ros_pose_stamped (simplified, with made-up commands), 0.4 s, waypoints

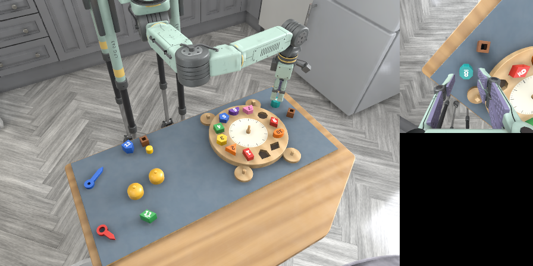R 576 344 79, 0 0 -100, 71 -71 0, 48. Base. Camera 1205 -324 838, -58 31 -75, 47 88 0
pose: {position: {x: 0.5757, y: 0.3442, z: 0.0794}, orientation: {x: 0.924, y: 0.383, z: -0.002, w: 0.001}}
gripper: {position: 0.0482}
base: {forward: 0.0000, left: 0.0000, turn_left: 0.000}

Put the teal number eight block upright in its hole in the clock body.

pose: {position: {x: 0.5759, y: 0.3455, z: 0.0433}, orientation: {x: 0.924, y: 0.383, z: 0.000, w: -0.001}}
